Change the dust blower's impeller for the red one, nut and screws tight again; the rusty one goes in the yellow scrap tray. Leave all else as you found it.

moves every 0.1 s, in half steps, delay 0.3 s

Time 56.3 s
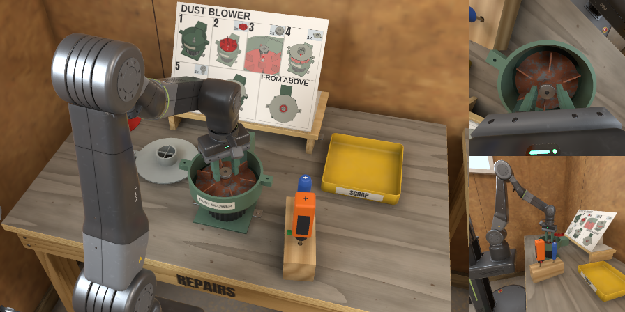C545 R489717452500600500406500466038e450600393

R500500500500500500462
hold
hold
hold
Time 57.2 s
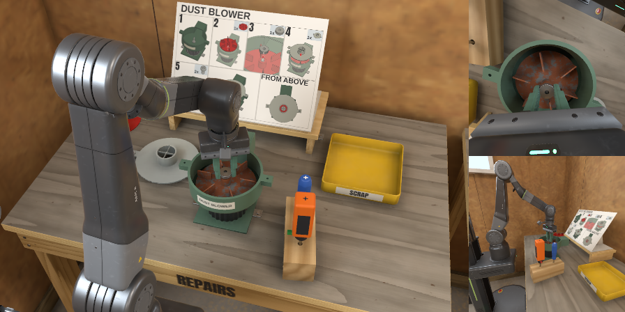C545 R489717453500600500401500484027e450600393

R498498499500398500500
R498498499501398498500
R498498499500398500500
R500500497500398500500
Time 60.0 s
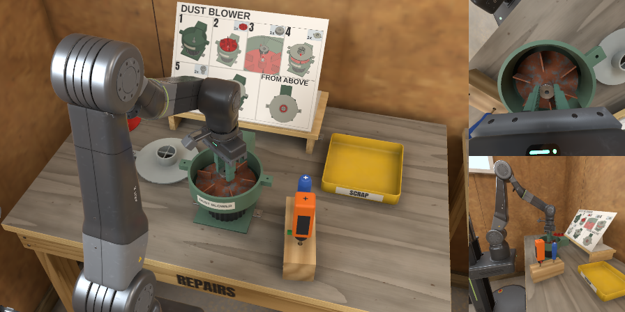C545 R489717453500600500430500571027e450600393

R501500498500592500500
R498500499500608500500
R498500499500610500500
R498500499500608500500
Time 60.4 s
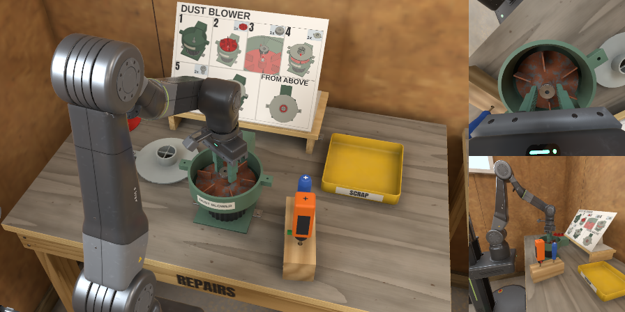C545 R489717452500600500441500580038e450600393

R498500499500608500500
R498498499500608500500
R500498500500610500500
R500500500500610500500
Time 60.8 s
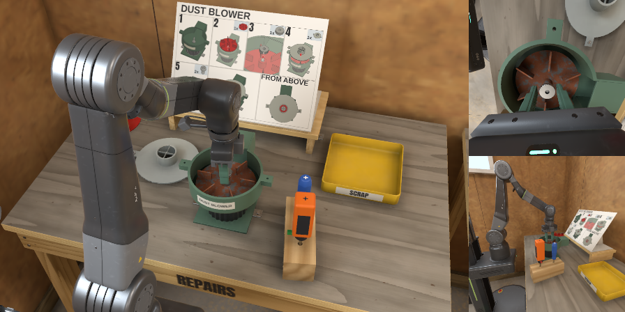C545 R489717452500600500520500598038e450600393

R498500499500608500500
R498498499500608500500
R498498499500608500500
R500500500500610500500
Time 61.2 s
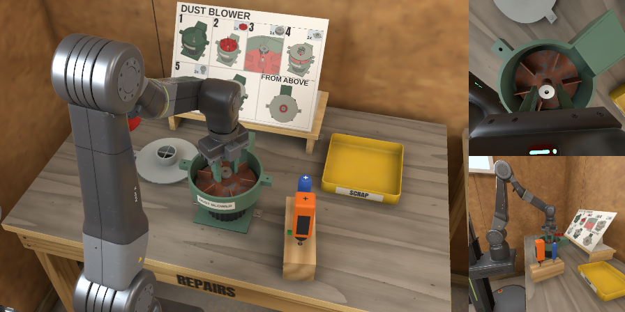C545 R489718453500600500586500551038e450600393

R501500498500610500500
R500500497500608500500
R498498499500608500500
R498498499500608500500
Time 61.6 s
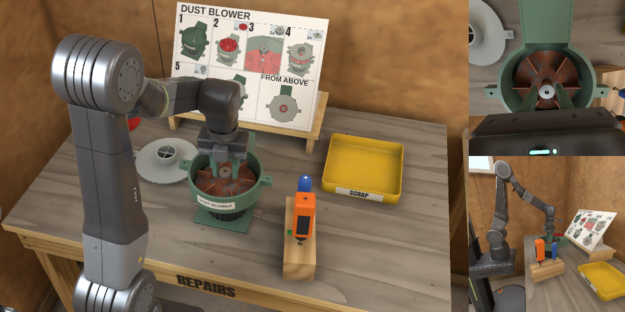C545 R489717453500600500595500470038e450600393

R500500500502608501500
R500500500502610501500
R498498499500610500500
R498498499500608500500
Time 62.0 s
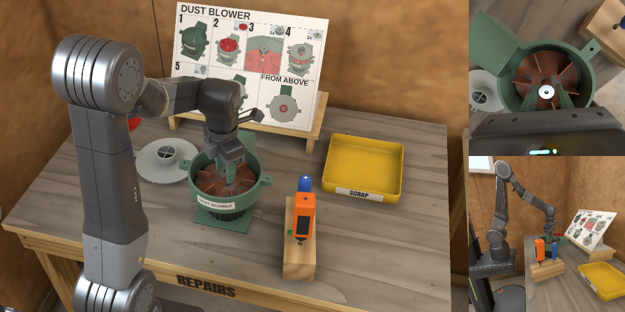C545 R489717452500600500543500410038e450600393

R498500499500608500500
R500500497500610500500
R498500499500610500500
R500498500500608500500
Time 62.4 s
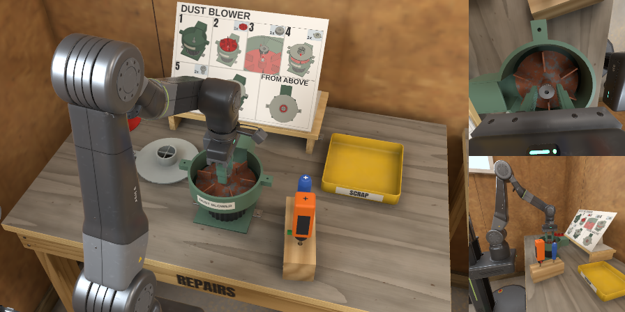C545 R489717453500600500461500408038e450600393

R500498500500600500500
R498500499500562500500
R498500499501522498500
hold
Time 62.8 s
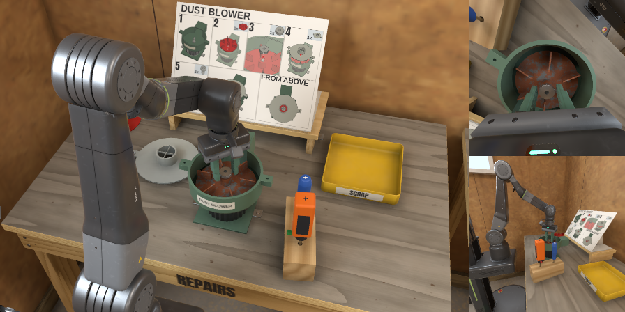C545 R489717453500600500406500466038e450600393

R500498497500500500462
hold
hold
hold
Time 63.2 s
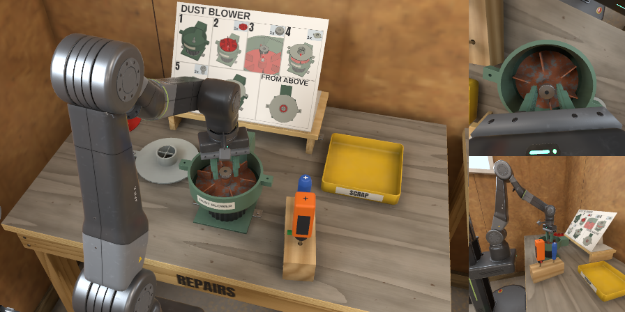C545 R489717453500600500401500484038e450600393

hold
R500500500
hold
hold
